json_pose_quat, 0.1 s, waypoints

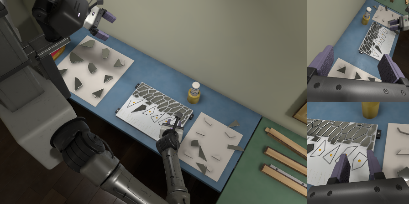R 433 -241 83, 65 46 -60, 58 -82 0, 38. L 440 204 341, 49 -66 -57, -81 -59 0, 94. Base. Camera 11 -609 1323, 30 37 -88, 76 -65 -1
{"right": {"position": [0.433, -0.241, 0.083], "rotation": [0.133, -0.853, -0.271, -0.425], "gripper": 0.038}, "left": {"position": [0.440, 0.204, 0.341], "rotation": [0.208, 0.790, -0.401, 0.414], "gripper": 0.094}, "base": [0.000, 0.000, 0.000]}

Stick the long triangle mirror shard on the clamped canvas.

{"right": {"position": [0.436, -0.266, 0.083], "rotation": [0.155, -0.839, -0.313, -0.418]}, "left": {"position": [0.440, 0.204, 0.340], "rotation": [0.206, 0.791, -0.401, 0.414]}}
